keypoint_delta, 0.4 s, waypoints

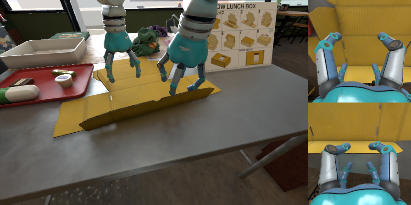R 63 177 278, -7 98 19, 91 15 -39, 59, tips 0 -36 124, 36 0 123, 0 36 124, -36 0 123. L -110 200 388, -1 100 0, 41 1 91, 106, tips 0 60 123, 59 0 123, 0 -60 123, -59 0 123. Base. Head 0 42. Camera 290, 0 67 74, 100 0 0

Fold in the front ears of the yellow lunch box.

R508501500502499499493500503t500501500i499500500m500500500r501500500 L499497492496499493503499507t500495501i494500501m500505501r507500501 B500500500
